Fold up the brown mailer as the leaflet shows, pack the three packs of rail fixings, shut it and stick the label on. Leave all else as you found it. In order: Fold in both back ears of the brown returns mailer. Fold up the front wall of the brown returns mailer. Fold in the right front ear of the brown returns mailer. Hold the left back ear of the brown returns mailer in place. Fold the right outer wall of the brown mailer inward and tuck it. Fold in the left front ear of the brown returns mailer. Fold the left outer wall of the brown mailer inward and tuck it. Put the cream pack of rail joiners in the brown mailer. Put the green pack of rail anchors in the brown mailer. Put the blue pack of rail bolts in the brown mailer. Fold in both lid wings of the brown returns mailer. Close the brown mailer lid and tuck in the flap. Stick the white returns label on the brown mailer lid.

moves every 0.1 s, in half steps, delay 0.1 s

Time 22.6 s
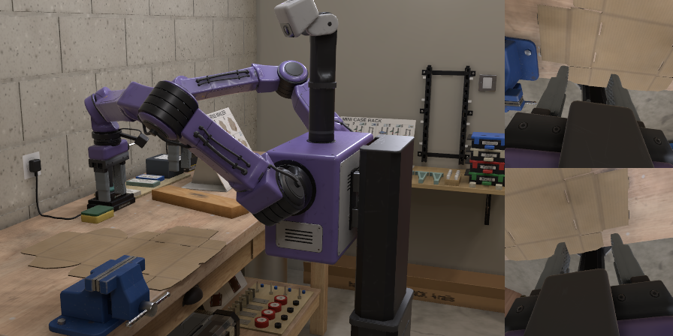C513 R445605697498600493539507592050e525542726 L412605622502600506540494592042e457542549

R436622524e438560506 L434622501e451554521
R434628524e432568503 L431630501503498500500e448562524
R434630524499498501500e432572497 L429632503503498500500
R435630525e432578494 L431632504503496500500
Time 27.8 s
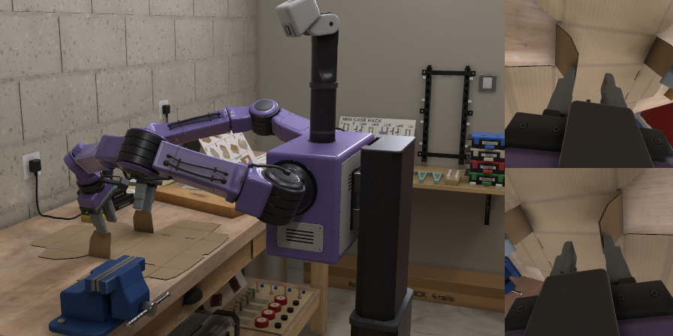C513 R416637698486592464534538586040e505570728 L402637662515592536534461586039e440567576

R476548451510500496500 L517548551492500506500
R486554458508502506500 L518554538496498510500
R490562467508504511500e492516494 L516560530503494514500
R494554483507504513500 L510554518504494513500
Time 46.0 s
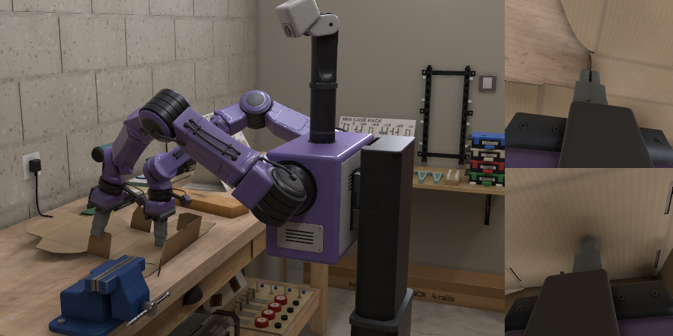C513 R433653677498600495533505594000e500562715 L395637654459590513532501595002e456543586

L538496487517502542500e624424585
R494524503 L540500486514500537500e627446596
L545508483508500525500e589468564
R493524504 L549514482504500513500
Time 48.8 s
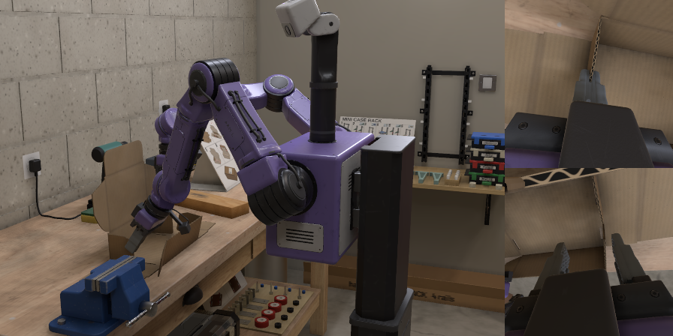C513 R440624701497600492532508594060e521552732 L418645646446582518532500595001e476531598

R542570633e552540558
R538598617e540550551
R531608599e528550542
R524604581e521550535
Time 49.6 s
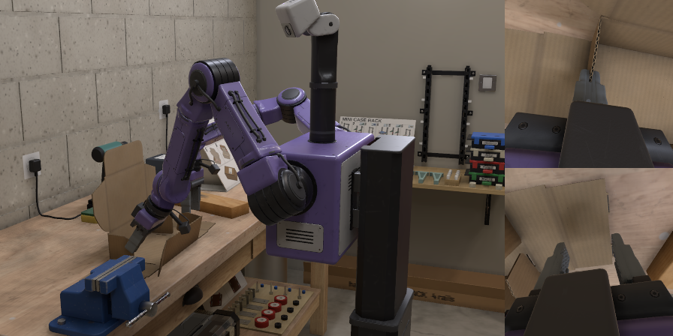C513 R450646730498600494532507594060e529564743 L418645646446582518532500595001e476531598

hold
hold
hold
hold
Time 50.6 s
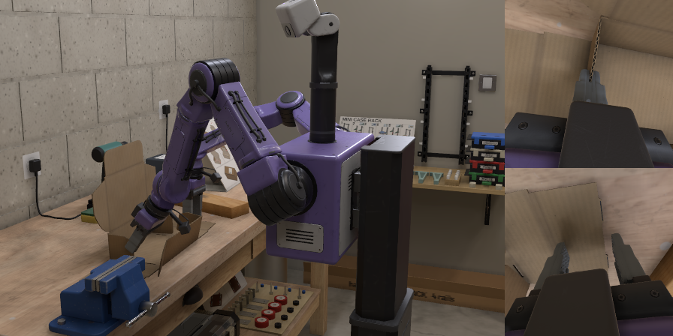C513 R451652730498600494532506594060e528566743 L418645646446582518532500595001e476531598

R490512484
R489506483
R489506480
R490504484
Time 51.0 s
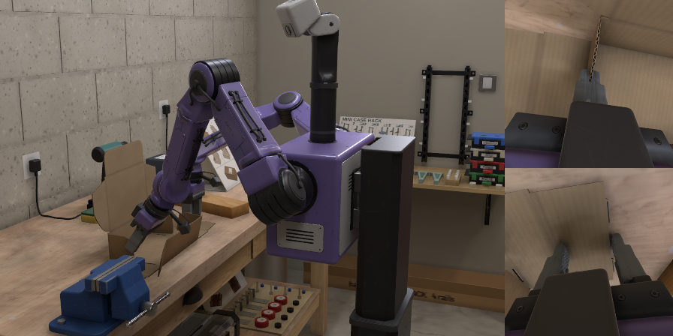C513 R450653728498600495532505594061e526565742 L418645646446582518532500595001e476531599

R492500489
R492490489
R492482489e508496503
R490470487e508494503
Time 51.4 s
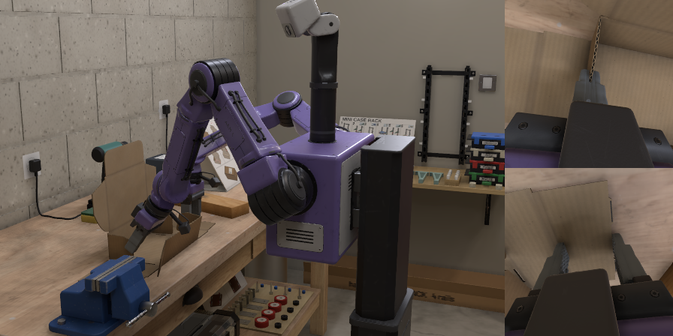C513 R450653728499600495533505594061e526565742 L417645646446582518531500595002e476531599

R492464486
R490460482
R489458477
R486458472
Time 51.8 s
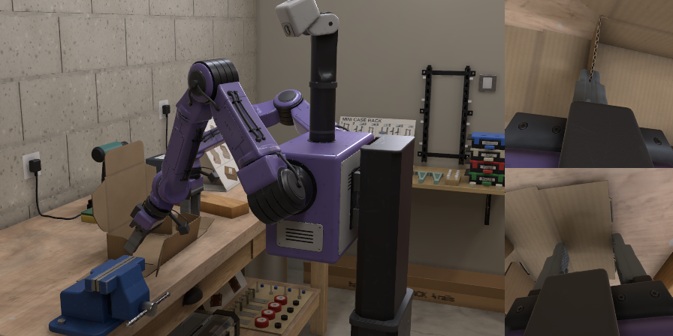C513 R449648727499600495533505594061e527563742 L417645646446582518531500595001e476531599

R484460467496500501500
R483462463490500504500
R482464459482500507500
R480468458476500510500
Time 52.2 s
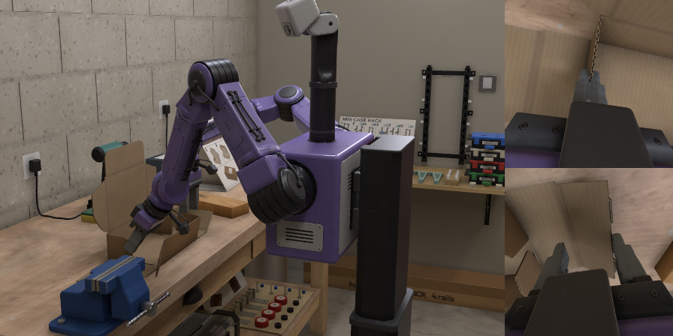C513 R448641723498600494533506594061e527560741 L417645646446582518531500595001e476531599

R482470462475500511500
R489470492482500516500
R497472528492502523500e554512528
R507480575503506531500e582520540
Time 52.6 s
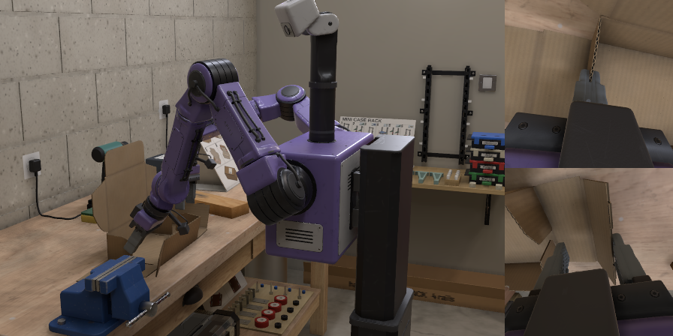C513 R446637718492598483532518593060e531561743 L417645646446582518532500595001e476531599

R514490607510508538470e603532547
R516506615513510541500
R513520606514510542460
R504542583514510542470
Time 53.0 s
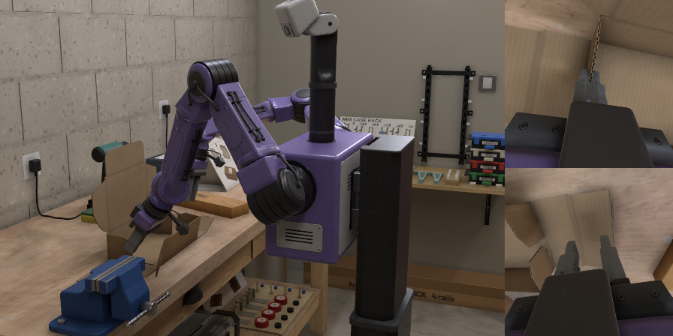C513 R448635733473596488532521592016e545566749 L417645646446582518532500595001e476531599

R497560562517510542500
R490570538516508538500
R487572518513506533500
R489560506507504521500
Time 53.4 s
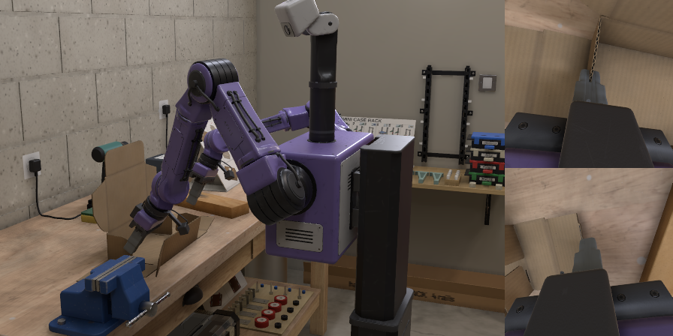C513 R448642742456589496533520592000e553571752 L417645646446582518532500595001e476531599

R493546499
R496528499
hold
hold
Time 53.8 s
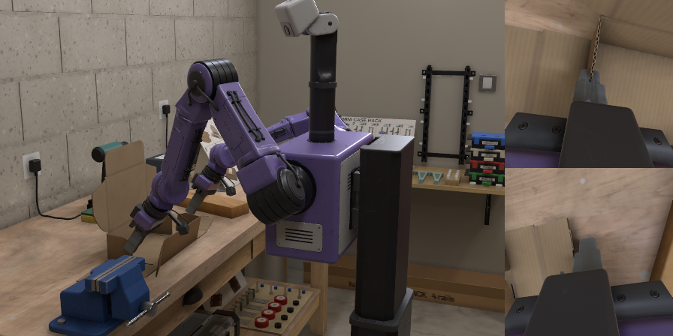C513 R447649742447585499532521592000e554573753 L417645646446582518532500595001e476531599

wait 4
R499502501
hold
R500502503
hold
hold
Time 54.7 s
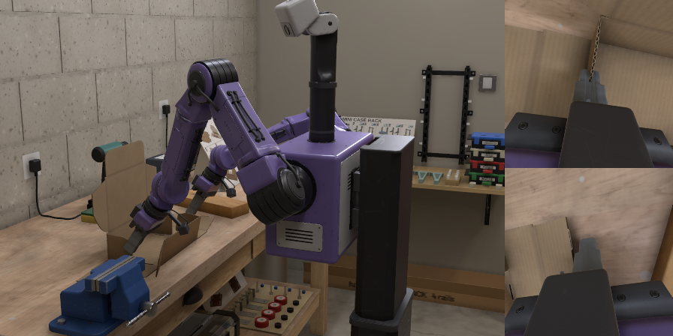C513 R447650742447585500532521592000e554573753 L417645646446582518532500595001e476531599

R499502501
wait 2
R497510494500502500500
R496516487e492506500
R494518477
R489508472499502501500
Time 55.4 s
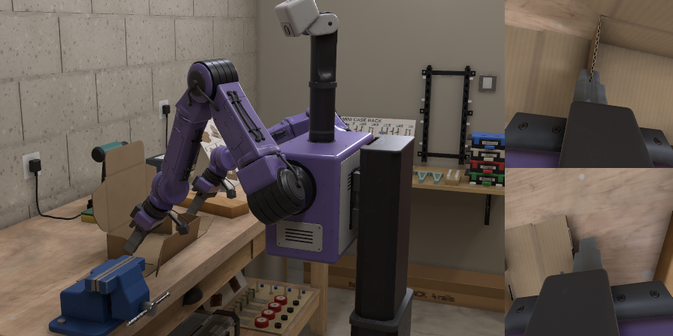C513 R447651741447585500533520592000e553574753 L417645646446582518532500595001e476531599

R487488470492502503500
R486466472484502507500
R486448469473500510500
R484436462465498513500
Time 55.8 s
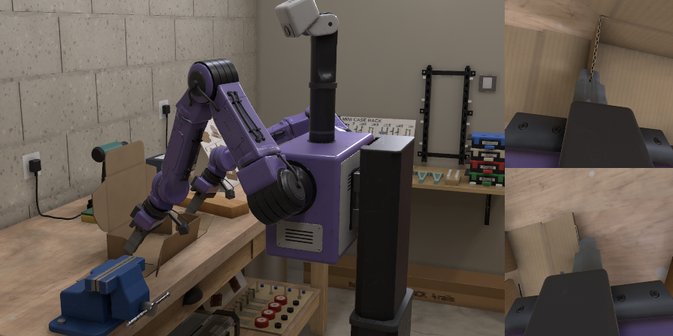C513 R446648737445583496534526590000e554573753 L417645646446582518531500595001e476531599

R480428452459498516500
R477424446455500517500
R473428439453500518500
R470438434455500517500
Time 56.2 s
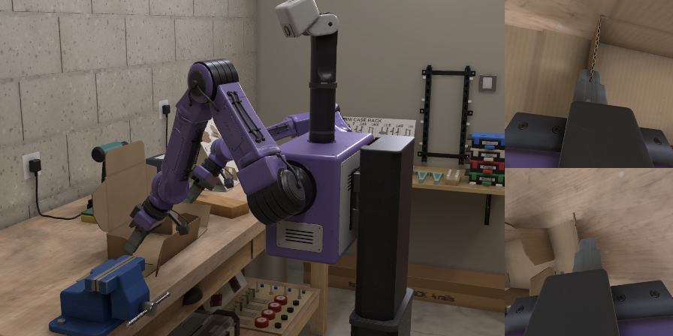C513 R443637729439576479530548582000e557575753 L417645646446582518532500595001e476531599

R470454436465500513500
R473470442477500508512
R476492445e476494499
R477508446496500501531e469492497
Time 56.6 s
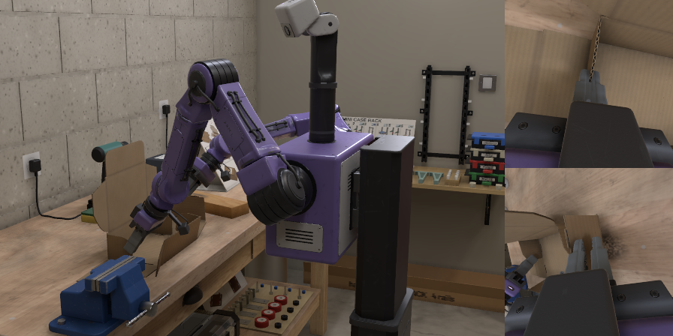C513 R440631720435569468528561574012e556574753 L417645646446582518532500595001e476531599

R476514442496498501500
R475516441493498501524
R473510434490498504500
R473508431490500504508
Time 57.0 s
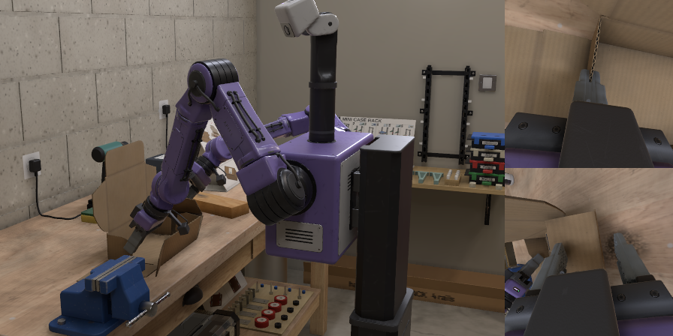C513 R437632711434567465527564573066e550573752 L417645646446582518532500595001e476531599

R472506432
R475508438497500500500
R477512446506500497500
R482520453511500494495e443456472
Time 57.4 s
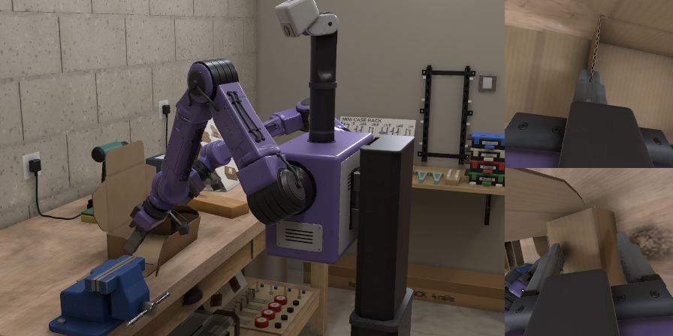C513 R433633702433565464526566571074e543569750 L417645646446582518532500595001e476531599

R484522465520498492500
R492524477524498490494
R494524489528500489500
R496524496531500489500
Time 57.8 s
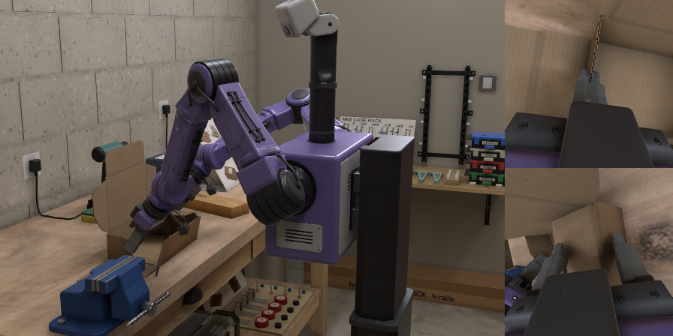C513 R431636697436571471528557577064e535561745 L417645646446582518532500595001e476531599

R496526496535500487500
R496526499537500486497
R497526500538500484500 L500512503
R496526501537500486496 L497510503
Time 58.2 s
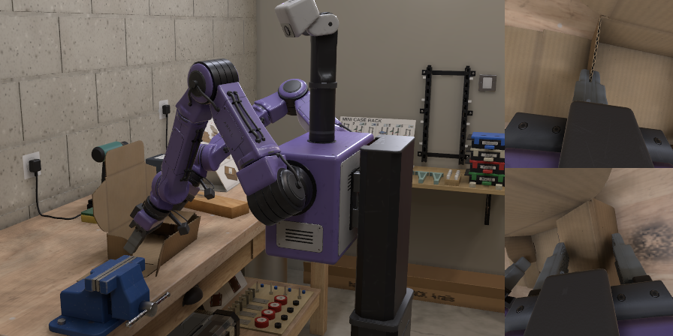C513 R431639696441579485531540586061e528554738 L417645646446582518532500595001e476531599

R497528503535500487500e452474452 L497508503
R496528501533500487497e455480455 L496508504
R499530504533500487500e456484456 L496508504
R499536504531500486494
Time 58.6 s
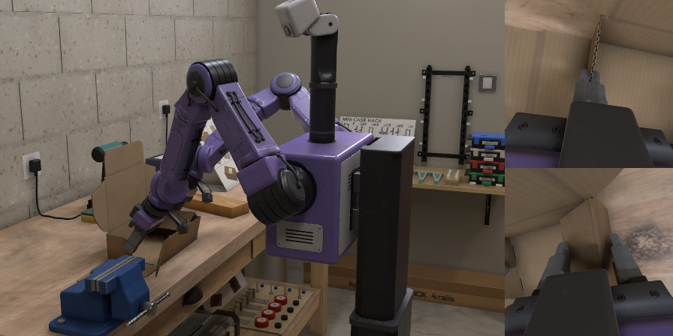C513 R431641696445584497533525591055e523550733 L417645646447583518532500595001e475531598

R500544508533500484500
R501552510534500483493
R503556517534500483500
R504556521530500484490
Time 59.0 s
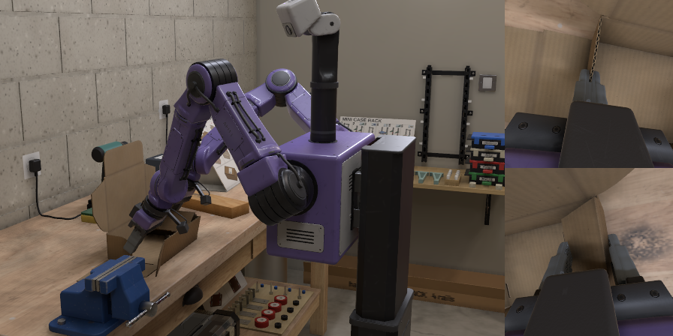C513 R431642696448585509534511593051e519547727 L417645646447583518532500595001e475532598

R507556527524500484490
R493506504499500499490 L493506504499500499500
R493506504
R493506504494500500500
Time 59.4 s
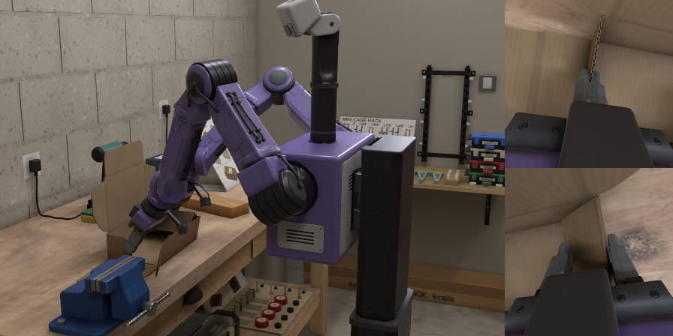C513 R431642696449585512534508594049e518546724 L417645646447583518533500594001e475532598

R493506504
L494506503
R496508501506502497490
R496502499
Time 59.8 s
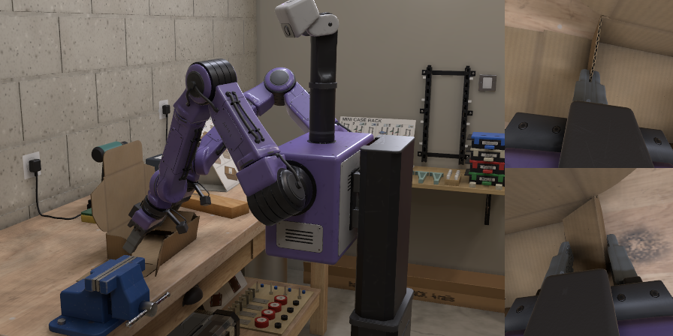C513 R431642697448585510533509594047e518546725 L416645646447583518532500595001e475532598

R496490496506502497490
R493484490506500497490
R490486482506500497490
R493504484503500497500e484504490
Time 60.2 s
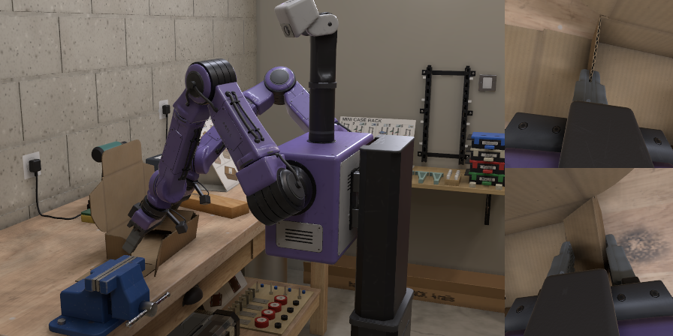C513 R431640696449585511534508594044e518545723 L416645646447583518531499595002e475531598

R497532497499500496500
R503550508500500494500
R504554513510500490500
R507552516520500486510
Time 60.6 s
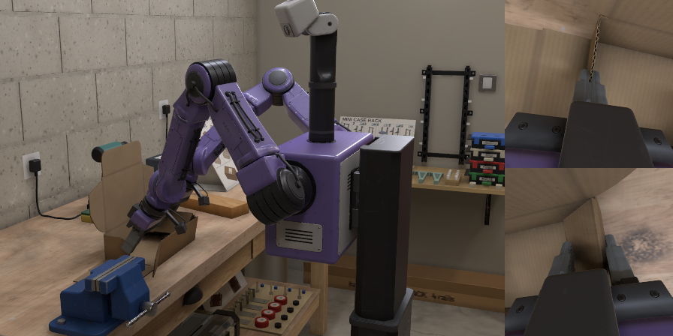C513 R430642696449585511533508594043e517546724 L416645645447583517530500595002e475532598

R508556520523502486504
R507550527521502487490
R508538531517502489490
R508538534514502492490
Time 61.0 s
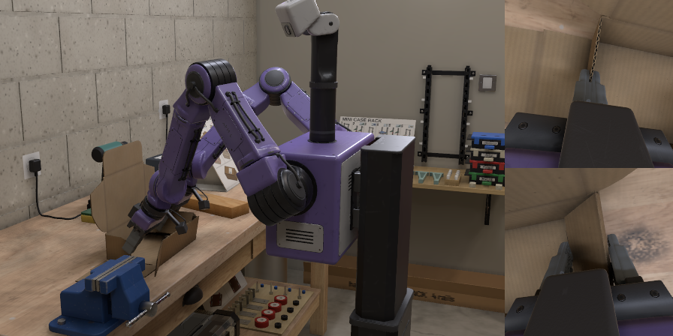C513 R431645696452586517533500594049e514546721 L416645645447583518532500595001e475532598

R510536535511502492490
R508532534510502493490 L497504508
R507532530510504493490
R504530524511504492490
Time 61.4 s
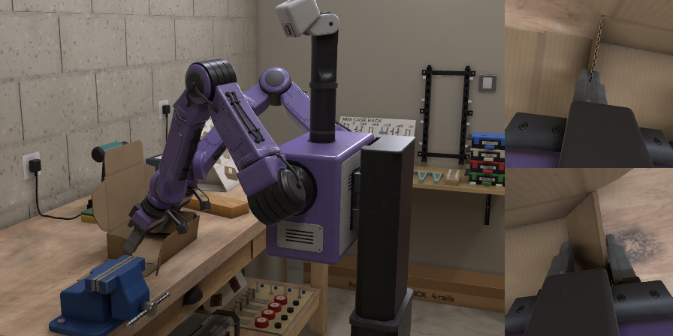C513 R432645698452586517533499594045e515546721 L417645646448583519534500594001e475532598

R503528520511504492490 L494506500
R503526520510504493490
R504526518510502493490e484508493
R503524517510502493490
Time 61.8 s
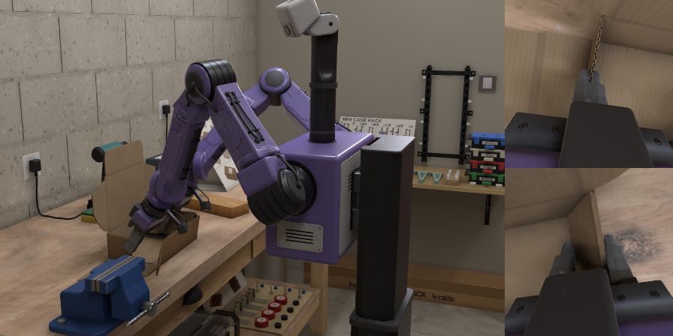C513 R432646699453586518533498594041e515546721 L417645646448583519534500594001e475532598

R503524517510502493490
R501524516508504494490
R501522516508504494490
R501522513508504494490
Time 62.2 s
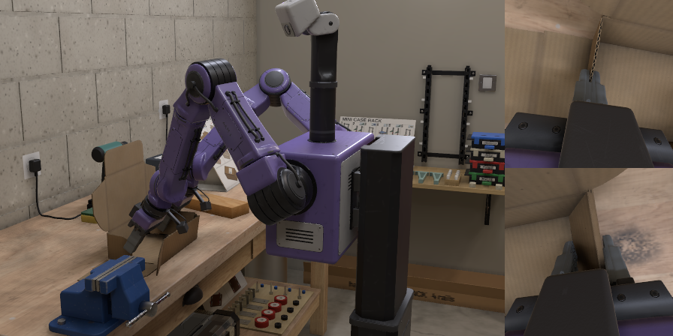C513 R432646700453586518533498594036e515547722 L417645646448583519534500594001e475531598

R501522513508504494490
R500520511510504496490
R500520511510504496490
R500520508510504496490
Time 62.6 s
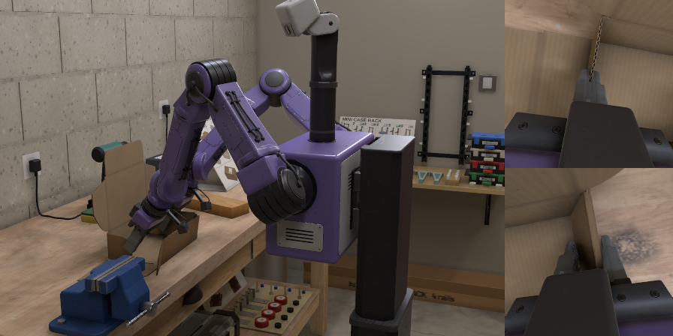C513 R432647700453586518533498594032e515547722 L417645646448583518533500594001e475531598

R500518508510504496490
R499518507508504494490
R499518507508504494490
R499518504508504494490
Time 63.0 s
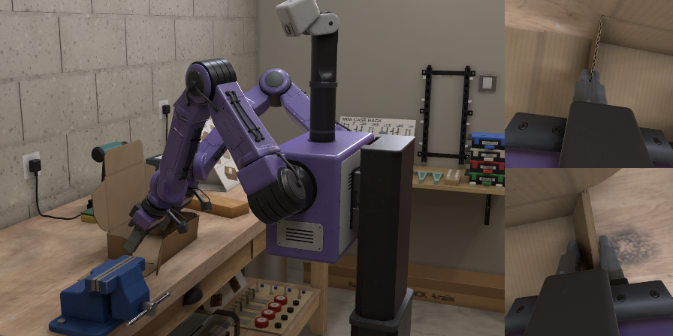C513 R433647701453587518533498594028e515547722 L417645647448583518533500594001e475531598

R499518504508504497490
R497516503508504497490
R497516503508504497490
R497514503510504496490
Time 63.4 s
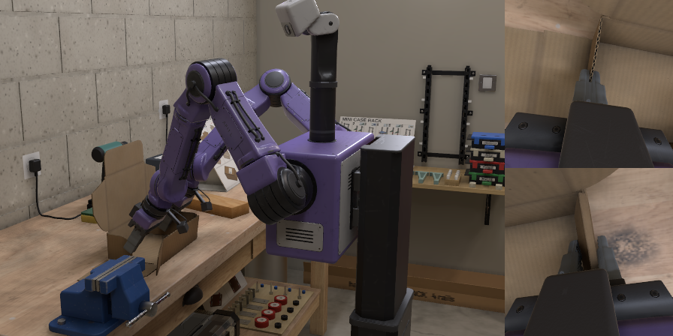C513 R433647701453587518533498594024e515547722 L417645647448583518533500594001e475531598

R497514503510504496490
R496514501510504496490
R496514501508504497490
R496512501508504497490
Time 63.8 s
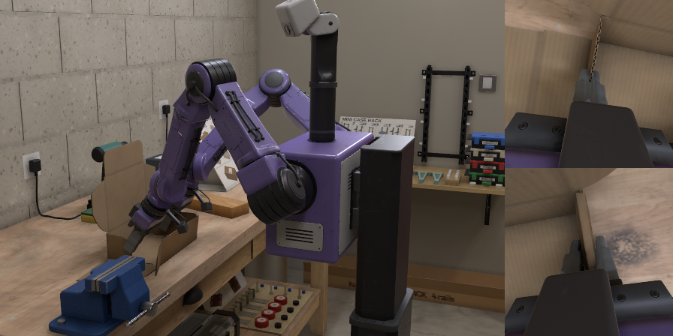C513 R433647701454587518533498594019e515547722 L416645646447583518532500595001e475531598

R496512501508504497490
hold
hold
hold
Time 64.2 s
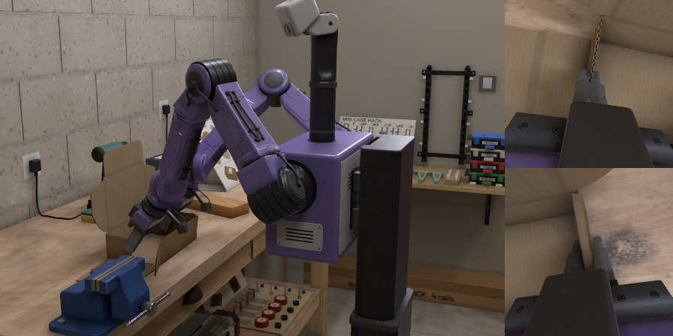C513 R433648701454587520534496594014e514547722 L416645646447583518532500595001e475531598

R496510499504502499494
hold
R496510499504502499500
R496510499504502499504
hold
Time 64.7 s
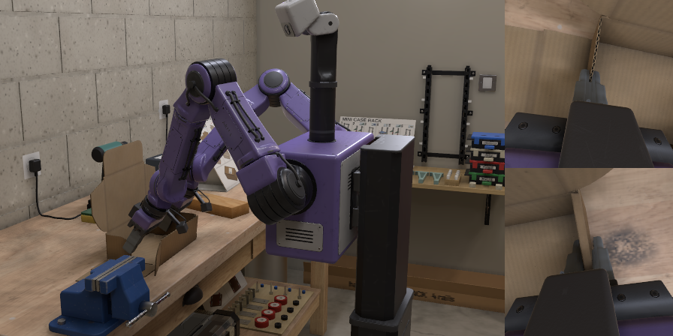C513 R433648701454587520533496594014e514547722 L416645646447583518532500595001e475531598

R496516499
R496526499
R496536499
R497544500
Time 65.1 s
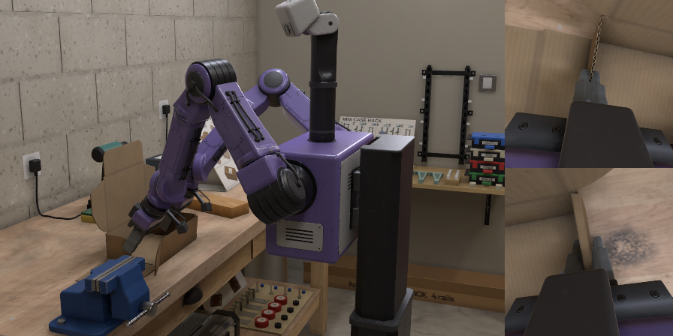C513 R433648701454587520533496594014e514547721 L416645646447583518532500595001e475532598

R497548500
R497544500506502497500
hold
hold
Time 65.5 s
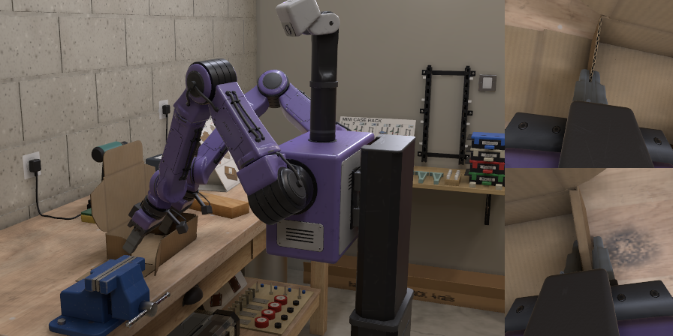C513 R433650701453586519533497594014e513548721 L416645646447583518532500595001e475532598

hold
hold
R496530501
hold
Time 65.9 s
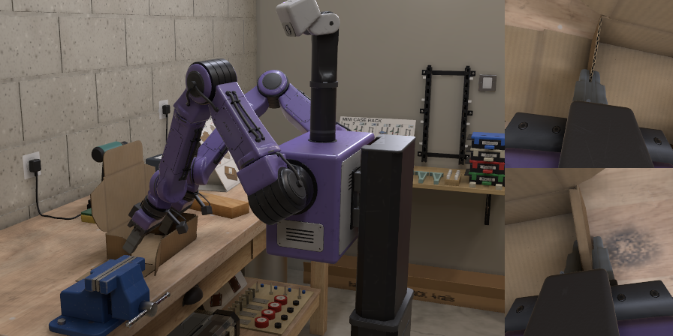C513 R433650701454587519533497594014e513548721 L416645646447583518532500595001e475532598

hold
hold
R496530501
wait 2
R496532501507502499510
